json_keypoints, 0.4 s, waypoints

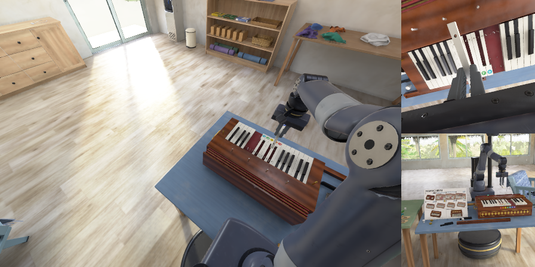R 508 171 299, 0 -1 -100, -1 100 -1, 10. Base. Camera 1 200 775, 50 38 -78, 61 -79 0
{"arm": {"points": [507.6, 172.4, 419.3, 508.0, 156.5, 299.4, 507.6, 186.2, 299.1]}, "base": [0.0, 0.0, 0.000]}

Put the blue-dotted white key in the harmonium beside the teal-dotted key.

{"arm": {"points": [542.2, 244.9, 310.6, 543.0, 234.4, 190.6, 542.9, 254.4, 190.5]}}
